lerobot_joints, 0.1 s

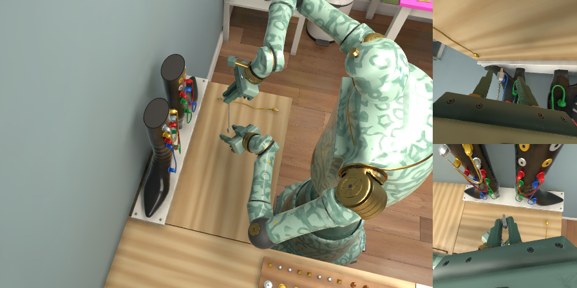R joints 108 33 -91 124 95 -93 102, 475 -60 320, 54 20 -82, 34 -94 0, 14. L joints 52 22 -84 111 21 -72 -99, 459 -55 106, 67 -47 -58, 58 82 0, 51. Torso joints 340. Base. Camera 348 730 1459, 9 -47 -88, -97 -22 2
{"right_j1.pos": 107.6, "right_j2.pos": 33.4, "right_j3.pos": -91.2, "right_j4.pos": 123.6, "right_j5.pos": 94.6, "right_j6.pos": -92.9, "right_j7.pos": 102.0, "right_grip.pos": 13, "left_j1.pos": 51.7, "left_j2.pos": 21.6, "left_j3.pos": -84.1, "left_j4.pos": 110.8, "left_j5.pos": 20.6, "left_j6.pos": -71.7, "left_j7.pos": -98.6, "left_grip.pos": 46, "t1.pos": 340.1, "forward.pos": 0.0, "left.pos": 0.0, "turn_left.pos": 0.0}

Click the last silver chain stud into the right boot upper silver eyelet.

{"right_j1.pos": 107.7, "right_j2.pos": 33.3, "right_j3.pos": -91.2, "right_j4.pos": 123.6, "right_j5.pos": 94.7, "right_j6.pos": -93.0, "right_j7.pos": 102.1, "right_grip.pos": 0, "left_j1.pos": 52.6, "left_j2.pos": 20.4, "left_j3.pos": -84.0, "left_j4.pos": 108.8, "left_j5.pos": 21.2, "left_j6.pos": -70.6, "left_j7.pos": -99.2, "left_grip.pos": 46, "t1.pos": 340.1, "forward.pos": -0.1, "left.pos": 0.0, "turn_left.pos": 0.0}
